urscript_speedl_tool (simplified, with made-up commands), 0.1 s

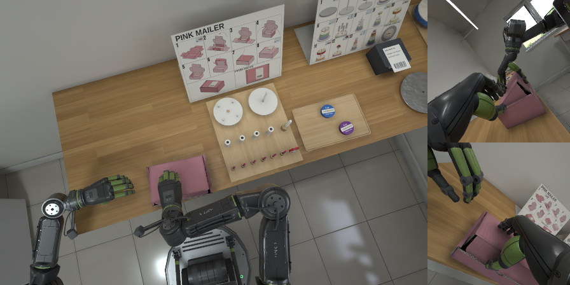R -167 948 43, -5 99 14, -25 -15 96, 84, tips 14 0 125, 21 98 126, 4 100 125, -13 95 121, -27 93 108. L -301 915 35, 65 74 19, -71 67 -21, 15, tips 15 -31 124, 21 -62 125, 4 -61 125, -12 -62 121, -28 -64 109. Base. Camera 1050, 0 97 22, 100 0 0

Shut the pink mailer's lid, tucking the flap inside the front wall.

right: speedl(in_tool([0.000, -0.075, 0.011, -0.14, -0.01, -0.01]), a=5)
right: rq_move(70)
right: set_thumb([0.000, 0.000, 0.000])
right: set_index([0.000, 0.000, 0.000])
right: set_middle([0.000, 0.000, 0.000])
right: set_ring([0.000, 0.000, 0.000])
right: set_little([0.000, 0.000, 0.000])
left: speedl(in_tool([0.000, 0.000, 0.000, 0.00, 0.00, 0.00]), a=5)
left: rq_move(214)
left: set_thumb([0.000, 0.000, 0.000])
left: set_index([0.000, 0.000, 0.000])
left: set_middle([0.000, 0.000, 0.000])
left: set_ring([0.000, 0.000, 0.000])
left: set_little([0.000, 0.000, 0.000])
set_base([0.000, 0.000, 0.00])
